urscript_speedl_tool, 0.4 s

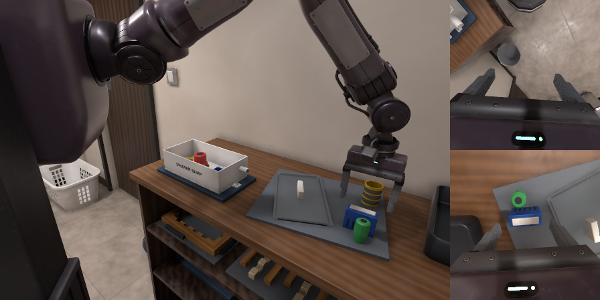R 334 341 515, 0 100 0, -80 0 60, 90. L -480 139 926, 0 100 0, -99 0 -15, 110. Base. Camera 442, 0 38 92, 100 0 0

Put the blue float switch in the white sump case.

speedl(in_tool([0.001, 0.002, 0.070, 0.00, 0.00, 0.00]), a=5) # right
rq_move(47) # right
speedl(in_tool([0.000, -0.001, 0.000, 0.00, 0.00, 0.00]), a=5) # left
rq_move(0) # left
set_base([0.000, 0.000, 0.000])
